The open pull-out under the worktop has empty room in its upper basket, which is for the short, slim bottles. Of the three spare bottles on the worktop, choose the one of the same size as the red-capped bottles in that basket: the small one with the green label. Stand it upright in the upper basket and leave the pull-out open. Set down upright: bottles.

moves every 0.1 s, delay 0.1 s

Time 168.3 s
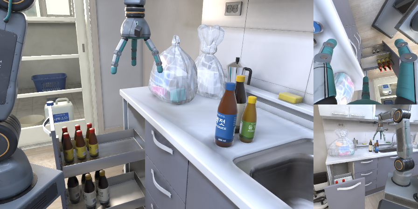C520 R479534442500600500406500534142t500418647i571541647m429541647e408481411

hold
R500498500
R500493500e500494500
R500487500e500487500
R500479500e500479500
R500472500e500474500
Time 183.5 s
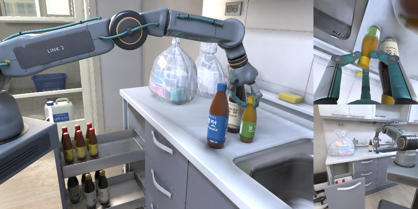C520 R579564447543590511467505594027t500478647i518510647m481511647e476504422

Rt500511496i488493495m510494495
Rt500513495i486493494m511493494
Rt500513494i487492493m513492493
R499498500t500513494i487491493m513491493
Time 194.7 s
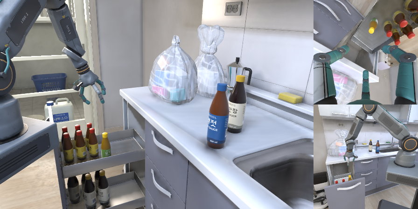C520 R424591531532593519442503582088t500448646i545526647m455526646e397468475

done
